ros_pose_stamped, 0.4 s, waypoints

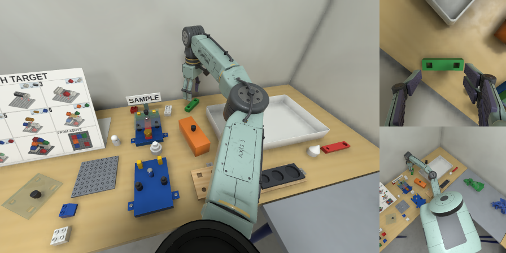R 859 183 82, -1 0 -100, -96 29 1, 79. Base. Camera 235 22 485, 69 19 -70, 27 -96 0
pose: {position: {x: 0.8588, y: 0.1832, z: 0.0822}, orientation: {x: 0.596, y: -0.803, z: -0.003, w: 0.002}}
gripper: {position: 0.0786}
base: {forward: 0.0000, left: 0.0000, turn_left: 0.000}

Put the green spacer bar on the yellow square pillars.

pose: {position: {x: 0.8597, y: 0.1826, z: 0.0561}, orientation: {x: 0.596, y: -0.803, z: 0.002, w: -0.001}}
gripper: {position: 0.1200}
